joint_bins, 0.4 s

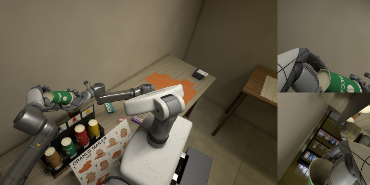R joints 32 50 -46 100 -14 35 -103, 610 -81 468, 17 68 71, 9 71 -70, 80, tips 11 6 134, 25 103 137, 7 101 136, -11 99 132. L joints 55 45 -36 135 38 -66 72, 590 9 554, 23 -60 -77, -83 29 -48, 53, tips 13 -15 134, 26 -84 136, 7 -86 135, -11 -44 63. Torso joints 883. Base. Camera 17 325 1164, 28 -67 -69, -87 -48 12

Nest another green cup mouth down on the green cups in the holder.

129 128 128 128 128 127 128 201 129 125 128 128 128 129 128 129 128 128 130 128 128 129 129 128 129 128 128 93 128 128 128 128 128 128 128 128 128 128 126 127 128 128 128 128
